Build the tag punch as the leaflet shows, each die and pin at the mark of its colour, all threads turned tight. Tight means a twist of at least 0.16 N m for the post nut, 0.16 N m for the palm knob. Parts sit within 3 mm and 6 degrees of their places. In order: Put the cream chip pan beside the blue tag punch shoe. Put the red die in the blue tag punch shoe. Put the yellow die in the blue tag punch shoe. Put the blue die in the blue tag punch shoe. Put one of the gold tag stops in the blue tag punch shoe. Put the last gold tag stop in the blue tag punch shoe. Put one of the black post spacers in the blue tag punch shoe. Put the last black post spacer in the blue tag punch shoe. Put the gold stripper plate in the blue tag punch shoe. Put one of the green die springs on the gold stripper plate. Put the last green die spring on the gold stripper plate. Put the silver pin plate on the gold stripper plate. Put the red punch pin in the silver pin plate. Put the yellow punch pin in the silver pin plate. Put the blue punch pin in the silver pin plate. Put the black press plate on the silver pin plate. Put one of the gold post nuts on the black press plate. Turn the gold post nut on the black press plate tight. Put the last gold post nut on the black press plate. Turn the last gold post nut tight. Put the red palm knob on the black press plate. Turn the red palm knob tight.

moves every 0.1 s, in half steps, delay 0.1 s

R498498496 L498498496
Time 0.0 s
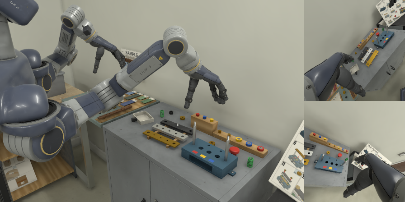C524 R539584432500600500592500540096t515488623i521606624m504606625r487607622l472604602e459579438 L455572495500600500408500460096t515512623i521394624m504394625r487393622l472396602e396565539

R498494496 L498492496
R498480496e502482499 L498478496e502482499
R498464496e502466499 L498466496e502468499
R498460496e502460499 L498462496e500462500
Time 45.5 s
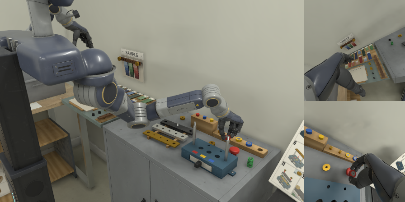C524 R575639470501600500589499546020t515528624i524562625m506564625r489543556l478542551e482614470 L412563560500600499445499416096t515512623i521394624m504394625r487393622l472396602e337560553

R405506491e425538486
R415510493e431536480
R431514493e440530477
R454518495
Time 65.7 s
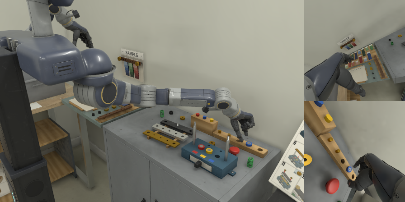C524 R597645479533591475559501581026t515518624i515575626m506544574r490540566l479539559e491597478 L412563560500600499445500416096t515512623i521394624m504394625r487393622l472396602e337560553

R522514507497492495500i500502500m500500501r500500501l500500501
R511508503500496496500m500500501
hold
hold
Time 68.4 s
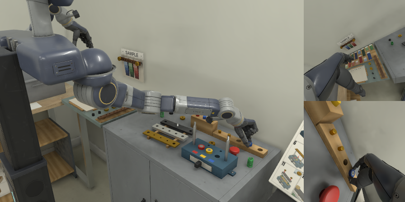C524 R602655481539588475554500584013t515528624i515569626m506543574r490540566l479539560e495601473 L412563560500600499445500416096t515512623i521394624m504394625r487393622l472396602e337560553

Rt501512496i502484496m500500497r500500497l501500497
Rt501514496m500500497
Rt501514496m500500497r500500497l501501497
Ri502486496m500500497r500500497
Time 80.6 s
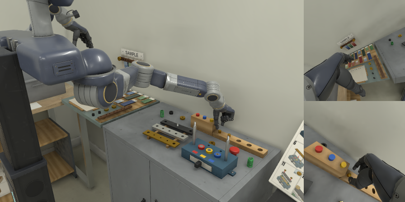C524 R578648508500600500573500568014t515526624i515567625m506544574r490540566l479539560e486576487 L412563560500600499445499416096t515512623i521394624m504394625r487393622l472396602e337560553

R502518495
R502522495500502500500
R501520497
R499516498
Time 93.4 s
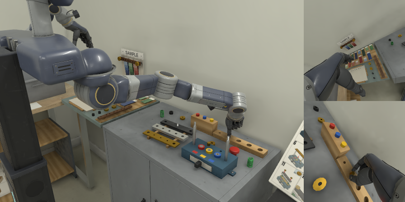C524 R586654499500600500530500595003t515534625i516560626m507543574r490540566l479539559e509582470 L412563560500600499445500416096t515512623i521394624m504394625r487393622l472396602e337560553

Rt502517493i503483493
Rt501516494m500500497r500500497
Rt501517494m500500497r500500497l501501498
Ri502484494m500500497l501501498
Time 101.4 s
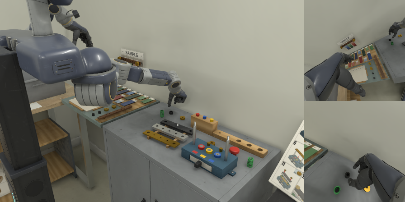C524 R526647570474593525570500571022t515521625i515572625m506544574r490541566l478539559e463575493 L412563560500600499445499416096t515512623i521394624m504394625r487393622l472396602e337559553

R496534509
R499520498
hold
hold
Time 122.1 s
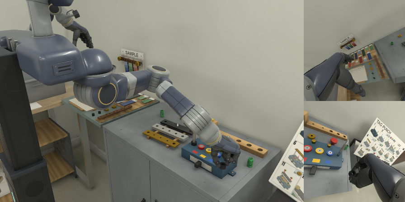C524 R557640422502600504596497527008t515531624i515563625m507545563r489543556l478542551e502578477 L412563560500600499445500416096t515512623i521394624m504394625r487393622l472396602e337560553

R497574499e494536494
R497554499
R499534498
R499516498
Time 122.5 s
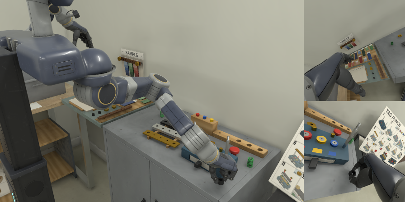C524 R557655422502600504596497527008t515531624i515563625m507545563r489543556l478542551e501587475 L412563560500600499445500416096t515512623i521394624m504394625r487393622l472396602e337560553

R499504498
hold
hold
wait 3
R499508498
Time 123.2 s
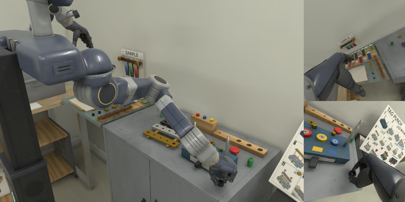C524 R557657422502600504596497527008t515531624i515563625m507545563r489543556l478542551e501588475 L412563560500600499445500416096t515512623i521394624m504394625r487393622l472396602e337560553

R499516498
R499514498
R499510498
hold
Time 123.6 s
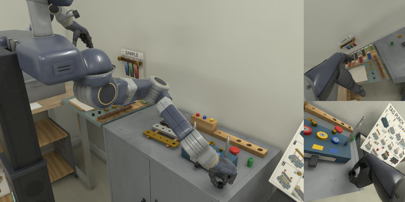C524 R557659422502600504596497527008t515531624i515563625m507545563r489543556l478542551e500590475 L412563560500600499445500416096t515512623i521394624m504394625r487393622l472396602e337560553

R499502498t500510497i501490497
Rt500503499i500497499
Rt500499500i500501500
Rt500498500i500502500
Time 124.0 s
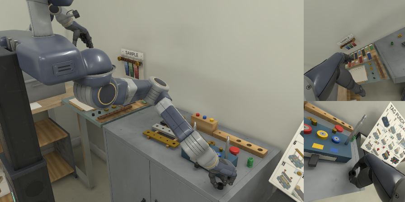C524 R557660422502600504596497527010t515530624i515564625m507545563r489543556l478542551e500590475 L412563560500600499445500416096t515512623i521394624m504394625r487393622l472396602e337560553

Rt500497500i500503500
Rt500496500i500504500
Rt500495500i500505500m500499505r500498504l500498504
Rt500496500m500498507r500499504l500499503
Rm500498508r500498507l501498506
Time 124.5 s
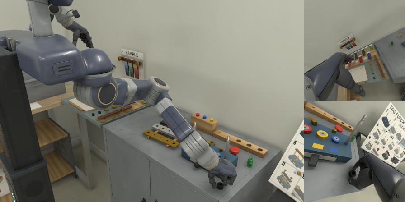C524 R557660422502600504596497527017t515525624i515569625m507544565r490542558l478541552e500590475 L412563560500600499445500416096t515512623i521394624m504394625r487393622l472396602e337560553

Rt500498500i500501500m500500506r500500504
Rm500500502r500500504l500500503
Rm500500502r500500502l500500502
Rm500500502r500500502l500500502
Rl501499502
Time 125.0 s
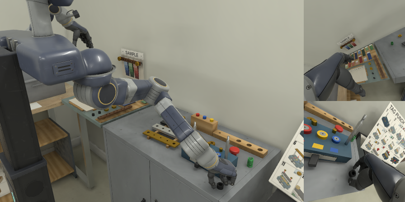C524 R557660422502600504596497527020t515522624i515571625m507543573r490541564l478540558e500590475 L412563560500600499445500416096t515512623i521394624m504394625r487393622l472396602e337560553

Rr500499501
R500500496503500501500r500499501
R500500496511502503500
R502500495517502507500
R502502495524502508500e543488466
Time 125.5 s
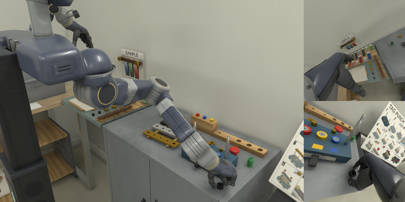C524 R557660422501600508597497526020t515522624i515571625m507543574r490540566l479539559e502590473 L412563560500600499445500416096t515512623i521394624m504394625r487393622l472396602e337560553

R501502493528504510500
R503500492528504510500
R501500493524504508500
R499500494519502506500
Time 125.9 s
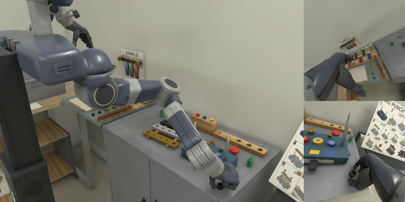C524 R558660422494596527597499523020t515522624i515571625m507543574r490540566l479539559e511588465 L412563560500600499445500416096t515512623i521394624m504394625r487393622l472396602e337560553

R498500496514502504500
R499500498
hold
hold
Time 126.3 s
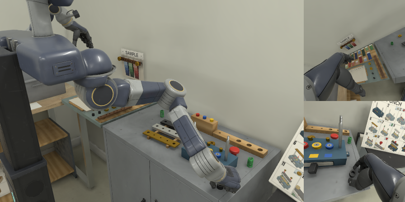C524 R557660422492593537598500522020t515522624i515571625m507543574r490540566l479539559e515588461 L412563560500600499445500416096t515512623i521394624m504394625r487393622l472396602e337560553

hold
R500500500t500503500i500497500
R500500500500498500500t500504500i500496500
Ri500496500
Rt500503500i500496500
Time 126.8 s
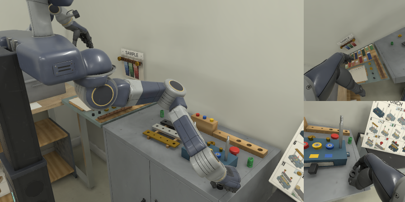C524 R558660422492593537597500522016t515525624i515568625m507543574r490540566l479539559e515588461 L412563560500600499445500416096t515512623i521394624m504394625r487393622l472396602e337560553

Rt500503500i500496500
Ri500496500
Rt500503500i500496500
Rt500503500i500495500
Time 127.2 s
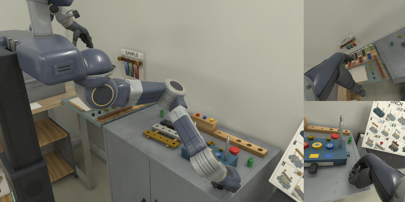C524 R558660422492593537597500522011t515528624i515564625m507543574r490540566l479539559e515588461 L412563560500600499445500416096t515512623i521394624m504394625r487393622l472396602e337560553

Rt500499500i500499500
Rt500505499i501494498m500501499r500500499l500500499
Rt501511497i502489496m500500497r500500497l500500497
Rt501514496i502487496l501500497
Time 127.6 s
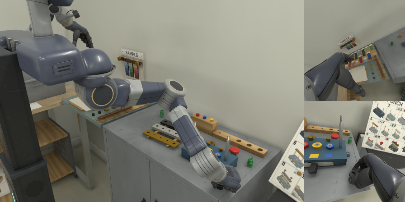C524 R558660422492593537597500522010t515528624i516562625m507544573r490540565l479539559e515588461 L412563560500600499445500416096t515512623i521394624m504394625r487393622l472396602e337560553

Rt501514496i502489496m500500497r500500497
Rt501514496i502488496m500500497r500500497l501501497
Rm500500497
Rm500500497r500500497
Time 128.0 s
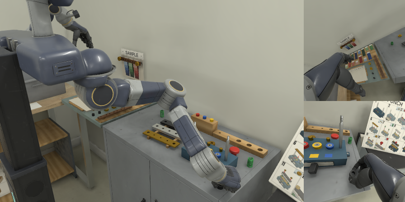C524 R558660422492593537597500522008t515529624i516562625m507544570r490540561l479539555e515588461 L412563560500600499445500416096t515512623i521394624m504394625r487393622l472396602e337560553

Rm500500497r500501497l500500498
R499496498
R499480498m500500497r500501498l500501498
R497460499e501476511
R497438499e502466512
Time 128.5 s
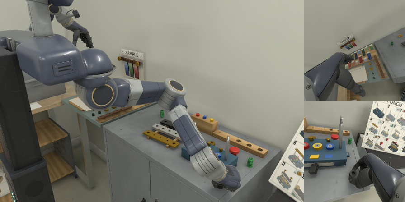C524 R558659422492593537597500522008t516529624i516562625m507544566r490541558l479540553e515588461 L412563560500600499445500416096t515512623i521394624m504394625r487393622l472396602e337560553

R499420498500500500500m500501498r500501498l500501499e501460515
R500410500e501452515
R503404505e498450517
R509408520e490448523
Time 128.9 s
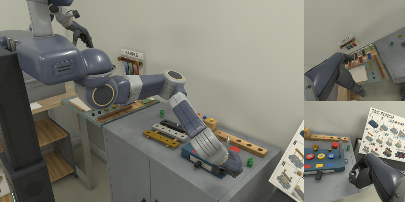C524 R558642422492593536598500522009t516529624i516562625m507544563r490542556l478541551e515579464 L412563560500600499445500416096t515512623i521394624m504394625r487393622l472396602e337560553

R515416537
R525432557
R531450572
R530468570e461478541
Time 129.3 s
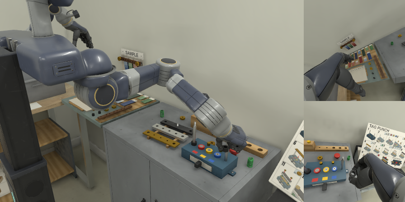C524 R561624430492593536598500522009t516529624i516562625m507545563r490542556l478542551e510569471 L412563560500600499445500416096t515512623i521394624m504394625r487393622l472396602e337560553

R527480560e466484529
R520494542e478490518
R510504524e486502512
R505504509e492506506
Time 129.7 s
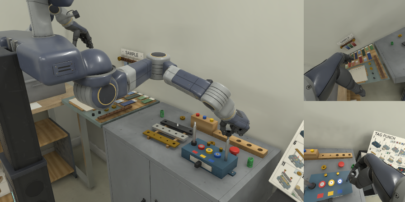C524 R567619444491593536597500522009t516529624i516562625m507545563r490542556l478542551e503565477 L412564560500600499445499416096t515512623i521394624m504394625r487393622l472396602e337560553

Re500504500
R499500498
hold
hold
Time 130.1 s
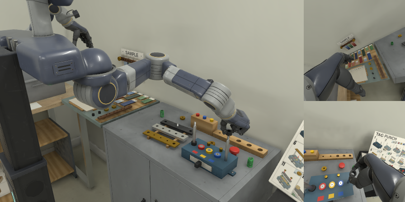C524 R568619446492593536597500522009t516529624i516562625m507545563r490542556l478542551e502565478 L412563560500600499445500416096t515512623i521394624m504394625r487393622l472396602e337560553

hold
hold
R501504497499500503500
R501510497498500505500
R501516497
